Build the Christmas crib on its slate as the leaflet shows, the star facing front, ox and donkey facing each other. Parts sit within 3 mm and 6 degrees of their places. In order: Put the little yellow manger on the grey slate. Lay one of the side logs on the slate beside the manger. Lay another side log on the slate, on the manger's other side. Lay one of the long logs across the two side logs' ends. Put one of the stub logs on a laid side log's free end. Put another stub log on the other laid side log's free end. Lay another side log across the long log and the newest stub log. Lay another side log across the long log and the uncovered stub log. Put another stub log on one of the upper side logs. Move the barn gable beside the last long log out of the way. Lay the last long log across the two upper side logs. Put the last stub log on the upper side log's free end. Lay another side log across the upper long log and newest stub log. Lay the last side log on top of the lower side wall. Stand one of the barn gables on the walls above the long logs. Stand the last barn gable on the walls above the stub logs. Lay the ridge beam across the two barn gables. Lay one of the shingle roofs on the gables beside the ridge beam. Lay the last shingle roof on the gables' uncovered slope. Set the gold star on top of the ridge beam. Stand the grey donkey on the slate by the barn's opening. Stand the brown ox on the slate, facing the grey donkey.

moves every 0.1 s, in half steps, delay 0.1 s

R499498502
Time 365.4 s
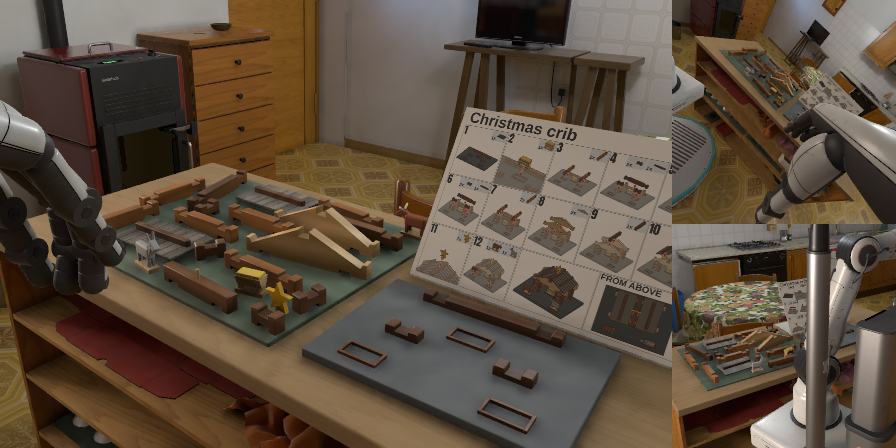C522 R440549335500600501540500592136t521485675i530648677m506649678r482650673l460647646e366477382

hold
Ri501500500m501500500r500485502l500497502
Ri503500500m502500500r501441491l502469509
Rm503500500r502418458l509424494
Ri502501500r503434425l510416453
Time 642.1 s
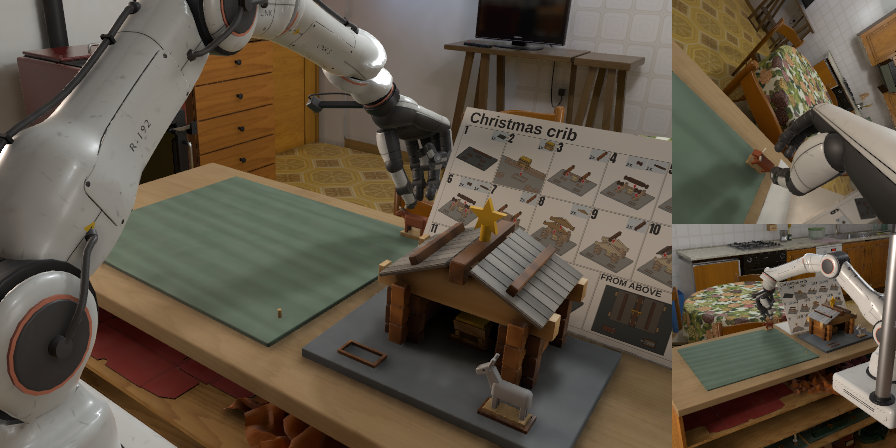C522 R541598524524595481560501580027t521542677i534590678m509591678r486557594l470556585e466506417

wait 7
R499498497
hold
R499496497
hold
hold
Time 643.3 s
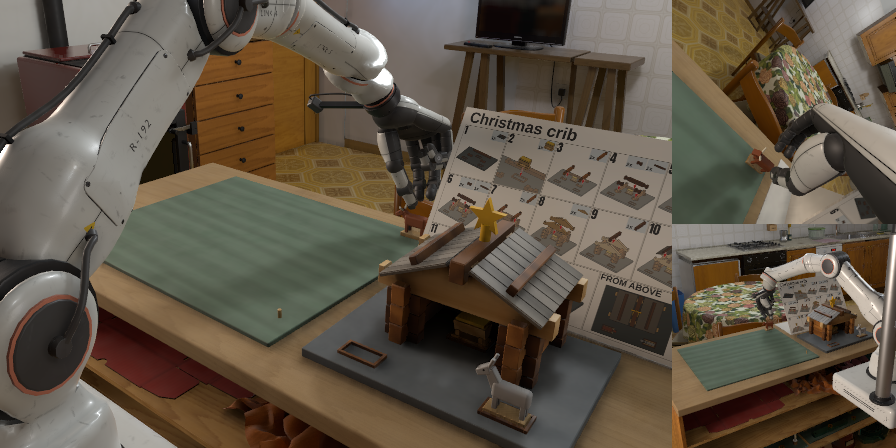C522 R541598524524595481560501580027t521542677i534590678m509591678r486557594l470556585e466506417

R499512497
R499526497501498498500
R499534497
R501530498
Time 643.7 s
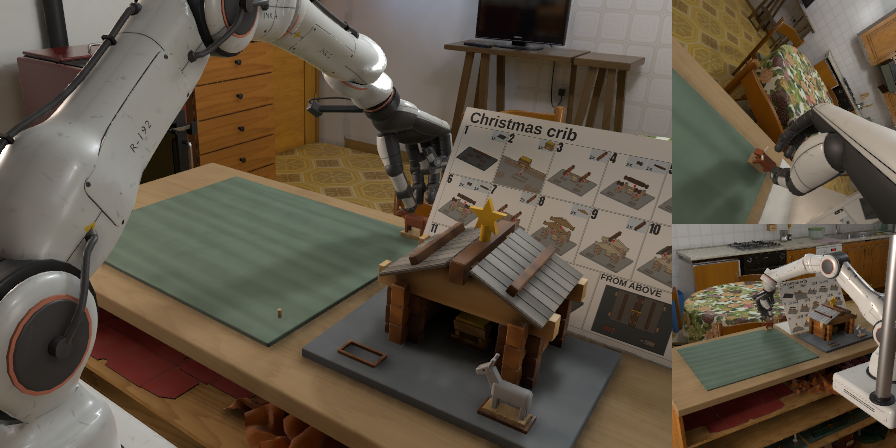C522 R541601524524595481560501580027t521542677i534590678m509591678r486557594l470556585e466507418

R501530498
R501530498t500504500i500497500m500498500
R499520497t500506500i500495500m500496500
R499510497i500495500m500496500
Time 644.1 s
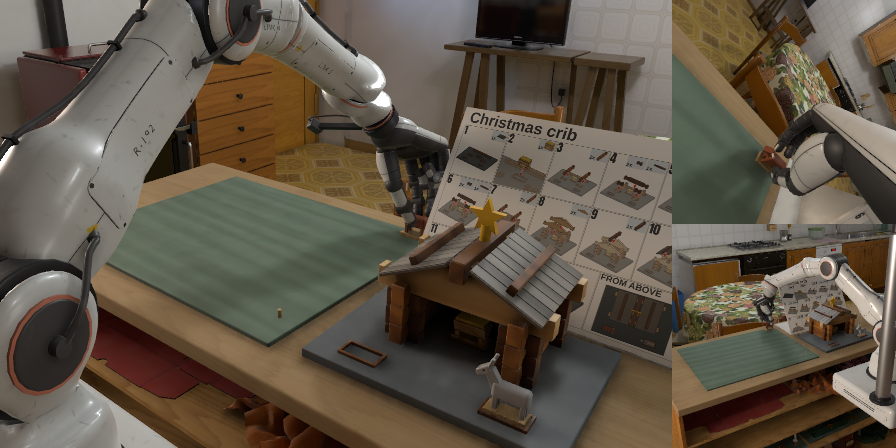C522 R541608524525595481560501580025t521543677i534590678m509590678r486557594l470556585e467509419

Rt500505500i500495500m500495500
Rt500505500i500495500m500496500
Rt500500499i500499500m500495500
Rt500504498i499498499m500499499r500500499l500500499
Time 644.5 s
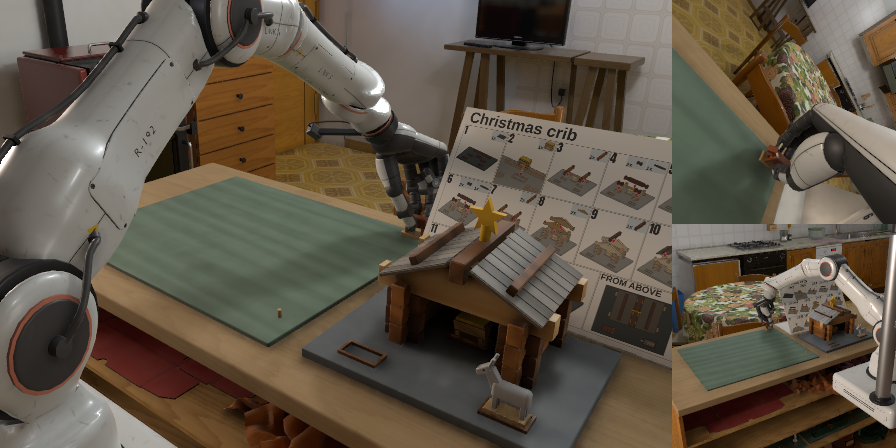C522 R541609524525595481560500580015t521548677i534584679m509585678r486557594l470556585e467509419

R500496496t501509497i499496498m500498498r500501497l500500497
R500486496500502500500t501513497i499495498m500498498r500500496l501500496
R498474495500504500500t501511497r500500496l501501496
R488470488500516500500m500496498r500500496l501501496
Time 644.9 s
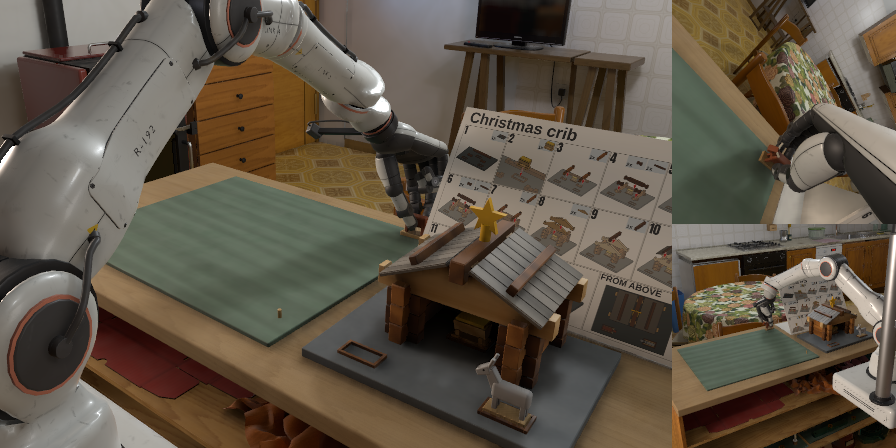C522 R541609524525595481560500580014t522549676i534584678m509585677r486557591l470556582e467509419

R478472480500528500500r500500496l501501497
R473476477500534500500r500501496l501501497
R475482478501534498500r500501496l500501497
R473490476501534498500
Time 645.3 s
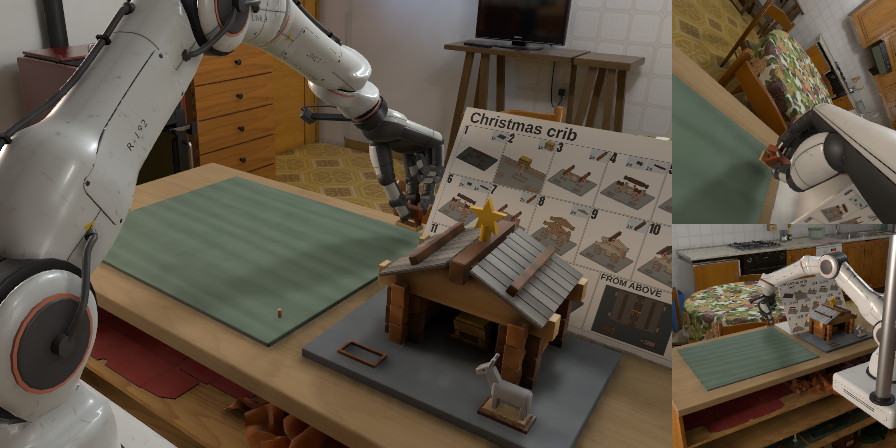C522 R537603520521595478573500569014t522550676i534584678m509585677r486557586l470557577e463506419

R472492475498534499500r500501496l500501497
R473494476498536499500
R473496476498536499500
R474498474498536499500r499502498l500501499
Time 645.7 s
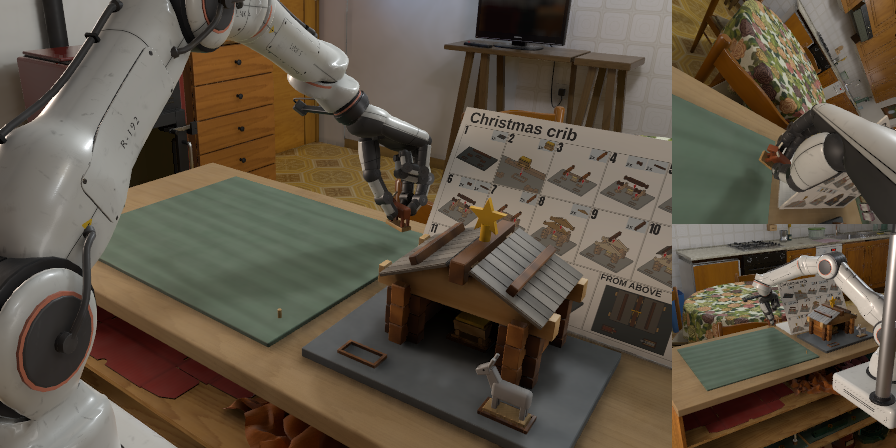C522 R531601516516595474588498548014t522550676i534584678m509585677r486558581l469559574e460506420

R473500476498534499500
R473502476497534501500
R474502474497534501500
R474506474498534499500
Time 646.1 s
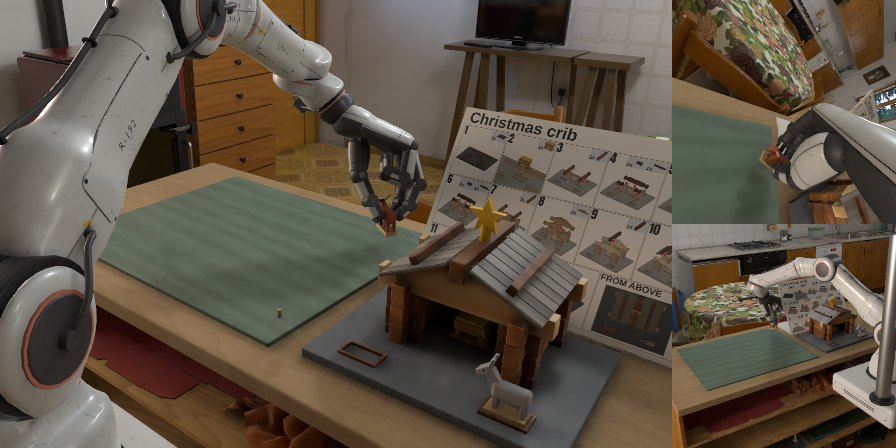C522 R526601511509595471597498523014t522550676i534584678m509585677r486560580l469560573e458508422

R473510476498534499500
R475516476498534499500
R477522477498532499500
R486524483497520501500
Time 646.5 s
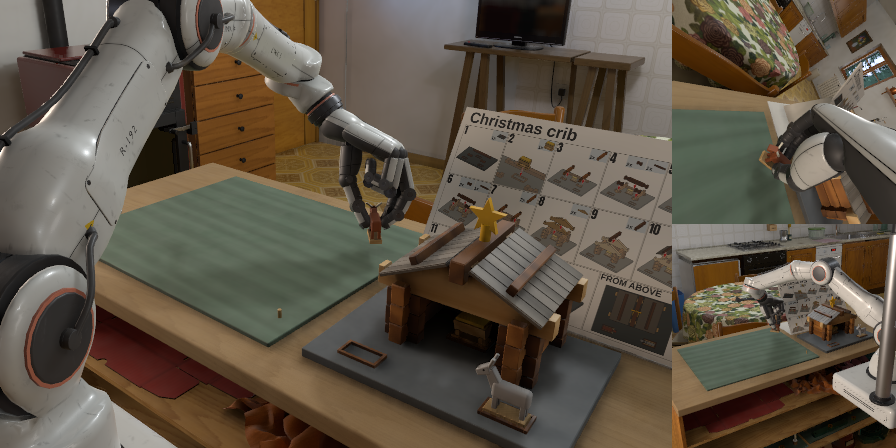C522 R520602507504595470600497501014t522550676i534584678m509585677r486560580l469560573e456512425

R495518491
R500510496
hold
hold
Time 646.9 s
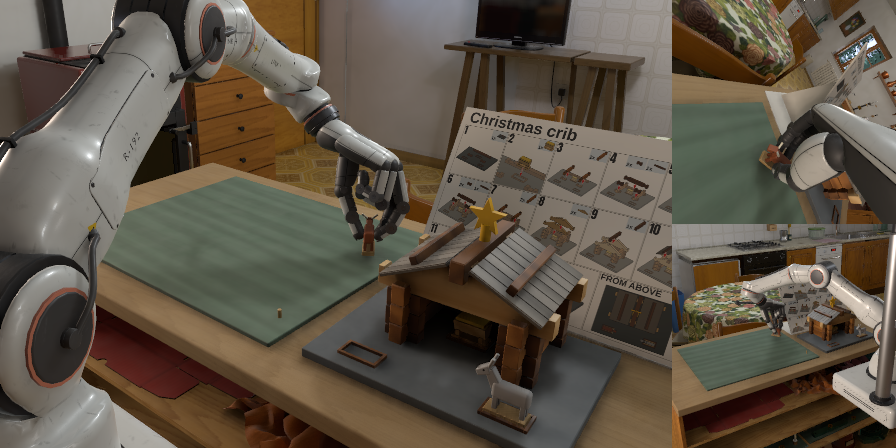C522 R518607504500595469599497489014t522550676i534584678m509585677r486560580l469560573e456515427

hold
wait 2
R499506497502504501500
R499512497503508499500t501507498i499496499m500497499r500501499
R502510496t500502500i500499500m500499500
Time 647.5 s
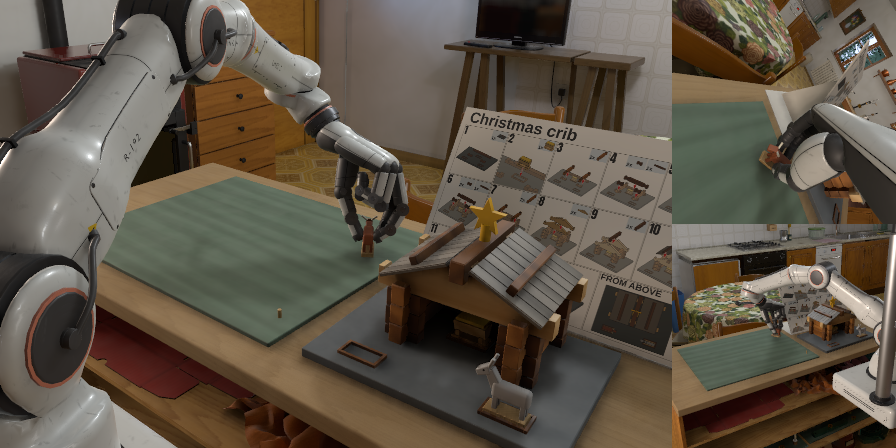C522 R517608504499595469599497487014t522550676i534584678m509585677r486560580l469560573e457516428

R501504498t500499500i500501500m500501500r500499500
Rt500499500i500501500m500501500r500499500
Rt500499500i500502500m500502500
Rt500498500i500503500m500503500
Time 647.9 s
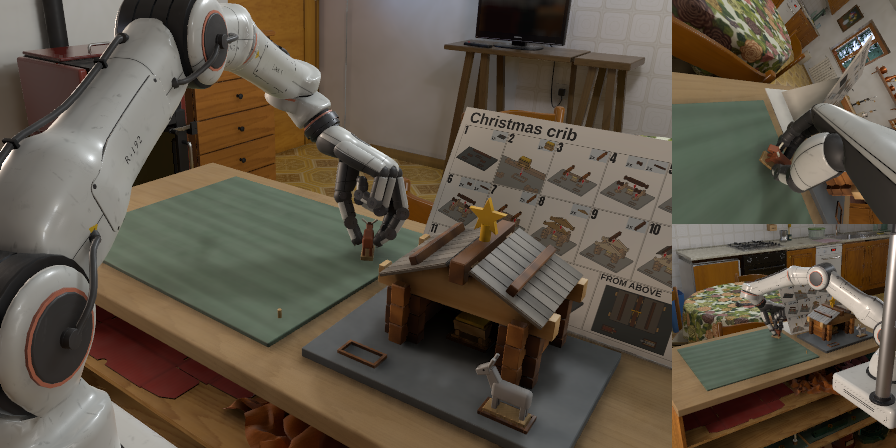C522 R518610504499595470599496486017t521548677i534586678m509587678r486559580l469560573e457517428

Rt500494500i500506500m500506500r500500502l500499502
Rt500494500r500497504l500500504
Rt500495500r500498508l500498505
R499494497r500499505l501497508
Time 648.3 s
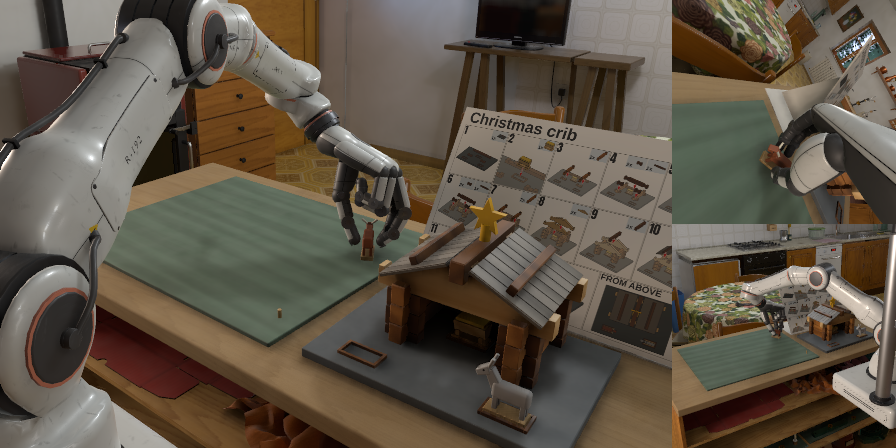C522 R518610504499595470599496486029t521542677i534591678m509592678r486557583l469559576e457517428

R499484497i500501500r500500503l501497505
R499472497r500500503l501498504
R500462496l501500502
R500458496502500501500t500502500i500498500m500498500r500500505l501500503
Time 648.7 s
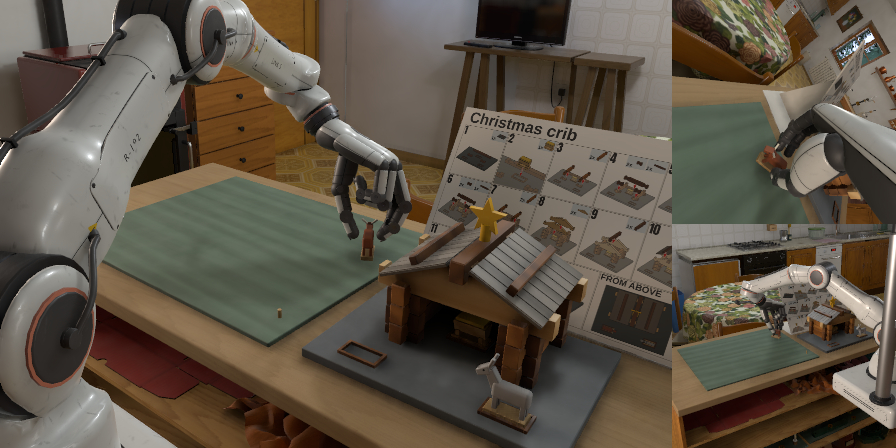C522 R517606504499595470599496486031t521541677i534593678m509593678r486557589l469555583e456516428

R499460493514500497500t501504499i500497499m500499500l501500501
R498464488527498494500t500501500i500498500m500499500l500500501
R497472486533498494500m500499500
R497480486535498493500
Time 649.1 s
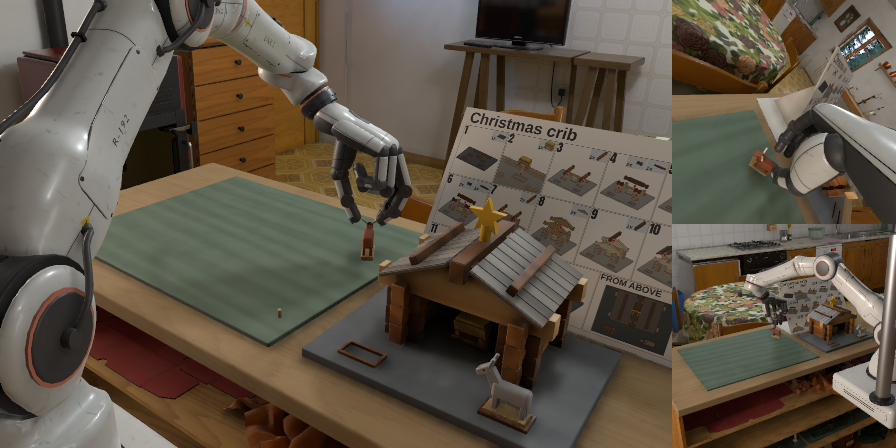C522 R517598504502598482599495487027t521543676i534590678m509591678r486557593l470556585e455506421

R497486486535498493500
R497488486535498493500
R497492486535498493500
R498494484535498493500
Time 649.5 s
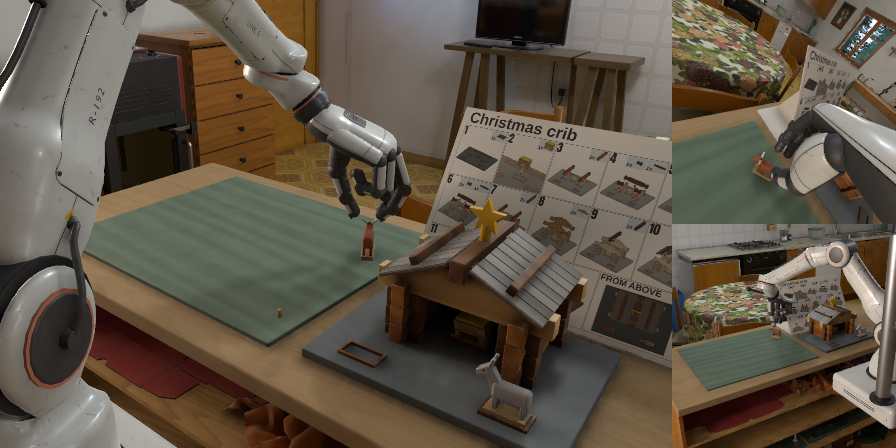C522 R517596503507599509599494487027t521542677i534590678m509591678r486557593l470556585e452492408

R498496484535498495500
R499498487535498495500
R499500487535498495500
R499504487533498494500
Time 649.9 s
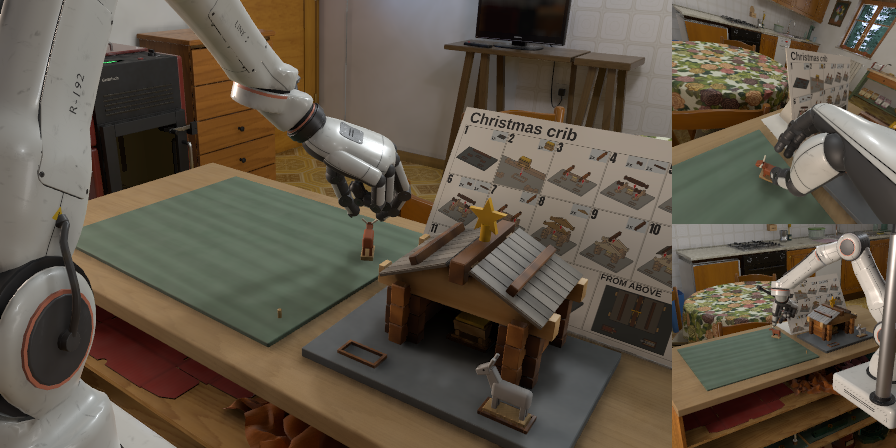C522 R517596502511594531599493487027t521542677i534590678m509591678r486557593l470556585e449484397

R498506490523498497500
R499508493513500499500
R500504496
hold
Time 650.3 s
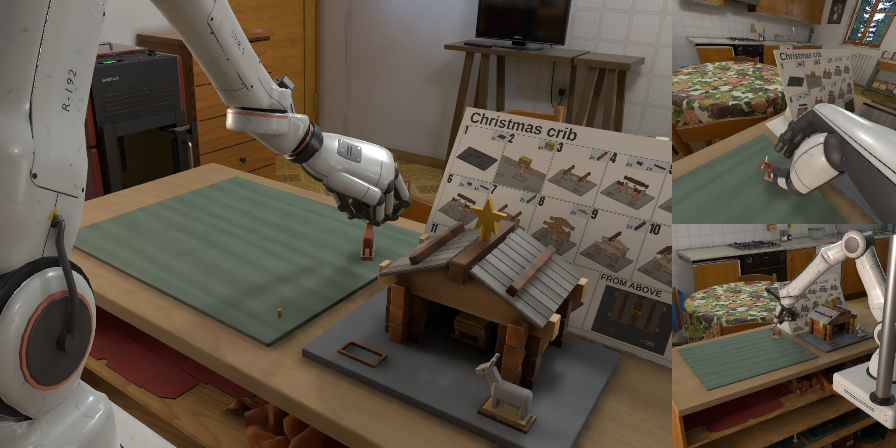C522 R517597501513587548599493487027t521542677i534590678m509591678r486557593l470556585e449482393

hold
hold
hold
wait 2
R503512499
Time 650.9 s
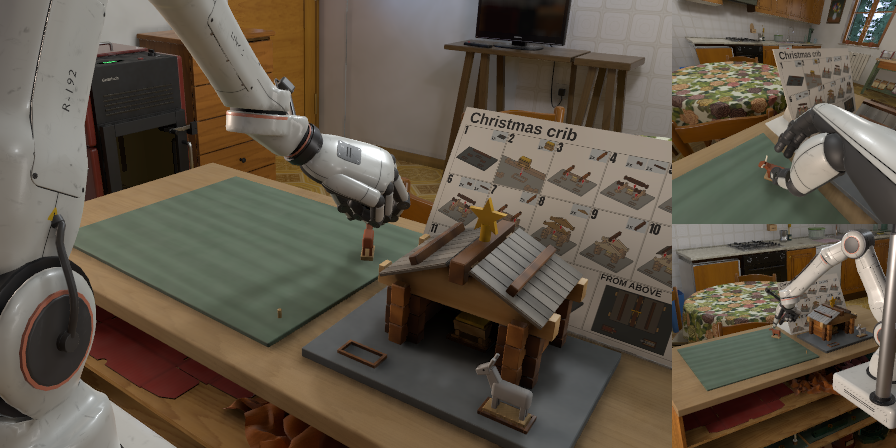C522 R516597501513587548599493487027t521542677i534590678m509591678r486557593l470556585e449482393

R503526497501498498500
R503534497
R503534497
R503534499
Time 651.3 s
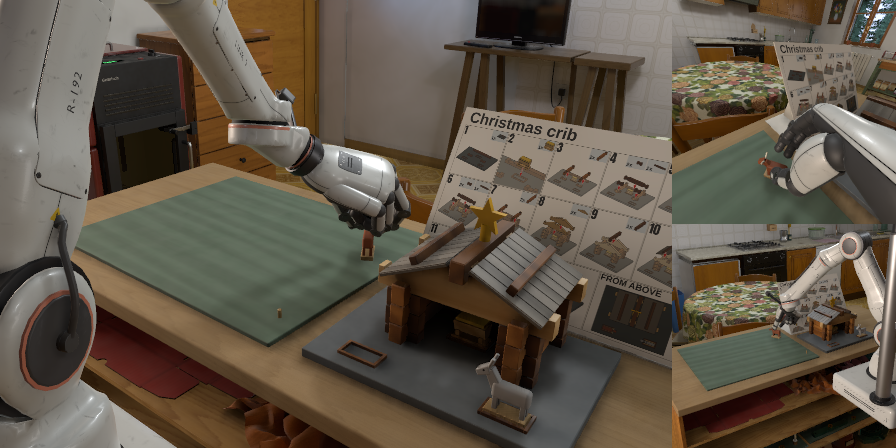C522 R517602501513587548599492488027t521542677i534590678m509591678r486557593l470556585e450484396

R502532496t500503500i500496500m500498500
R502520496t500505500i500494500m500496500
R501508498t500505500i500494500m500496500
Rt500505500i500494500m500496500
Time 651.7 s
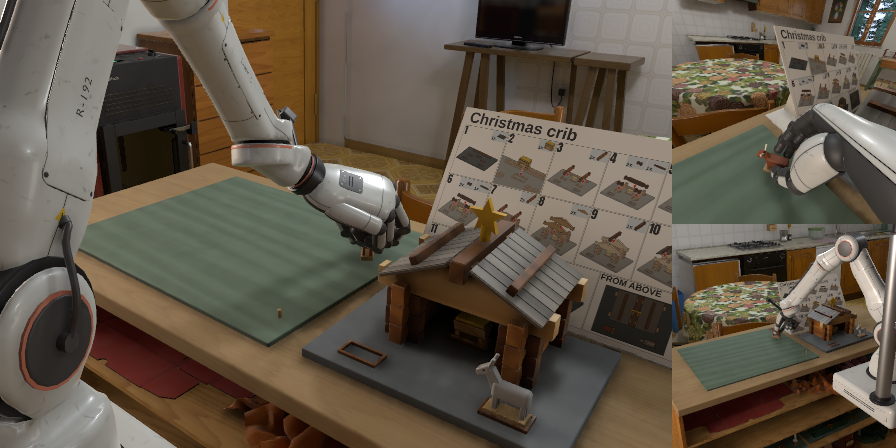C522 R518609501513587548599492488022t521545677i534587678m509588678r486557593l470556585e451486400

R499498497t500504500i500494499m500496500
Rt500499500i500498499m500495500
Rt500503499i499497499m499500500
R501496498t501508498i499496499m500499499r500501498l501500498
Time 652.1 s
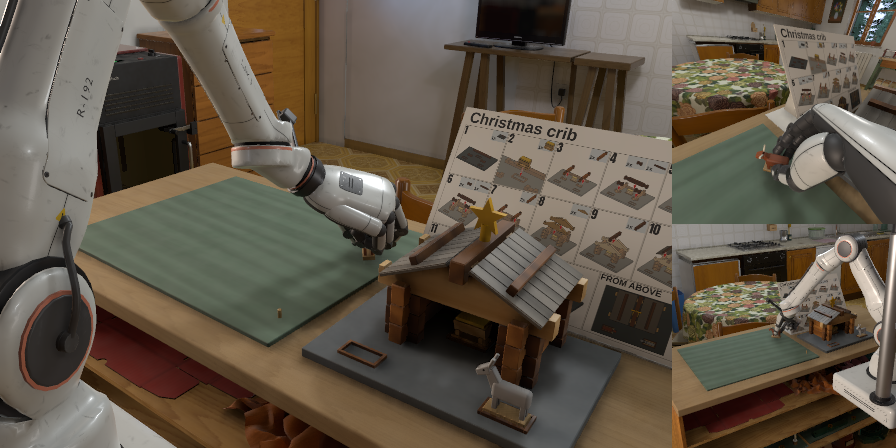C522 R517609501513586548599492488015t521546677i534582678m509584678r486557593l470556585e451486400

R497486497t501512497i499495499m500498498r500500496l501500496
R492472492502504501500t501512497m500496498r500500496
R471464481501516498500i499494498r500500496l501501496
R452462469501528498500i499493498r500500496l501501496
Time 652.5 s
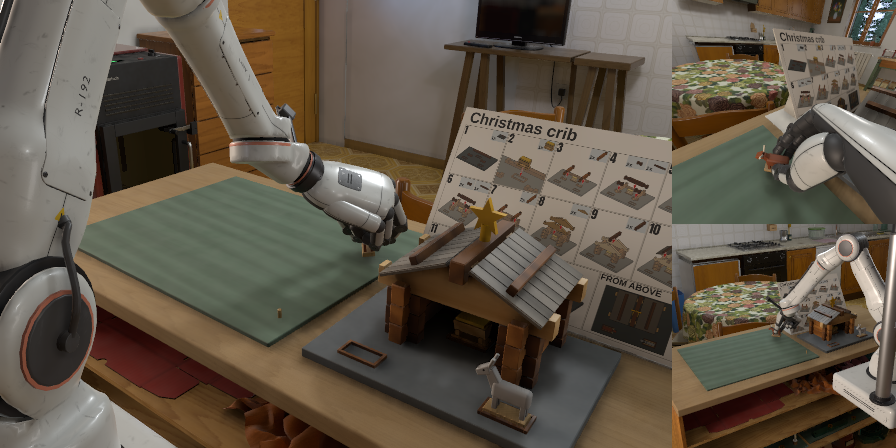C522 R517606501513586549599492487014t521548677i534582679m509585678r486557590l470556581e451485398

R440468463501534498500r500501496
R441478460499536497500m500495498r499501496l500501497
R442484458499538497500r499501496l500501497
R446486459499538497500
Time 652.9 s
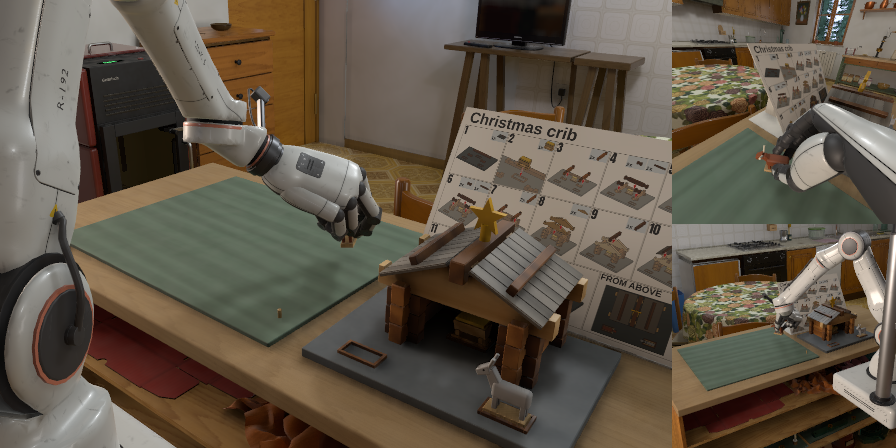C522 R506600493527585545593490464014t521548677i534581679m509585678r486558585l470557577e443483396

R452490460499538497500t502511497r500501497l500501497
R459492459499538497500
R463492458499538497500
R465492459497538497500r499502499l500501499
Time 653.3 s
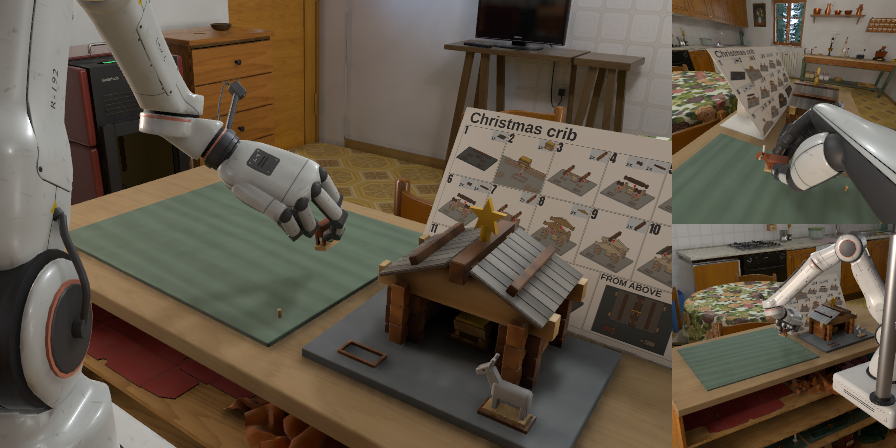C522 R496597484541584535579487439014t521548677i534581679m509585678r486558581l469559573e438484398

R472496460497538497500
R476496459499538497500
R481496457498538499500r500502499
R484496456496538498500
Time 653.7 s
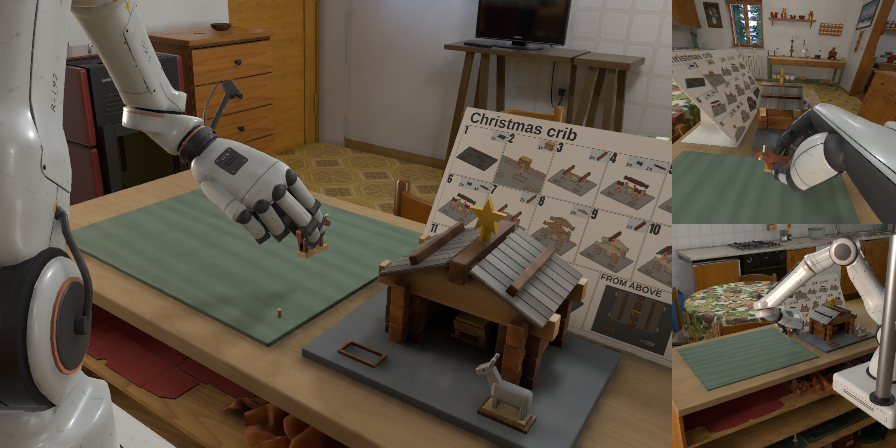C522 R490595475551583522558485420014t521548677i534581679m509585678r485560580l469560572e435486403

R490498457497538497500
R496498459497538497500
R501498457497540497500
R504500456496540498500
